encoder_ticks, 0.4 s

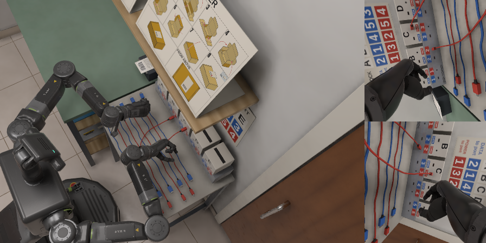R joints 96 29 -86 115 24 -95 21, 575 -115 132, 53 -63 -56, 77 64 1, 14, tips 15 26 124, 15 68 125, 6 44 74, -10 40 66, -21 39 59. L joints 94 41 -85 120 24 -87 18, 576 182 125, 54 63 -56, -76 65 0, 14, tips 15 -26 124, 15 -67 126, 7 -43 74, -10 -40 66, -22 -39 60. Torso joints 184. Base. Camera 269 -489 1544, 27 32 -91, 86 -50 8
3135,2379,1073,3354,2325,972,2285,14,15,26,124,15,68,125,6,44,74,-10,40,66,-21,39,59,3117,2518,1079,3411,2320,1054,2248,14,15,-26,124,15,-67,126,7,-43,74,-10,-40,66,-22,-39,60,184,0,0,2048

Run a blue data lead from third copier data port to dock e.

3135,2337,1058,3249,2321,844,2364,14,15,26,124,14,67,125,6,43,74,-10,40,66,-21,39,60,3112,2471,1080,3313,2304,908,2316,14,16,-26,124,15,-67,125,7,-43,74,-10,-40,66,-21,-39,60,183,0,0,2048
